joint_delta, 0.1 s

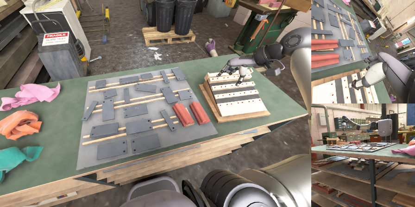R joints 115 93 92 94 -71 -85 -27, 416 -402 1017, -1 1 -100, 85 53 0, 47, tips 13 -1 105, 13 79 107, 5 36 63, -9 33 56. Torso joints 681. Base. Head -14 53. Camera 122 -21 1346, 59 -15 -80, -25 -97 0

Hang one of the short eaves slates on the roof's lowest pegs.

R492490490523452547643498t500501500i500502499m500500500r500500501 B500500500
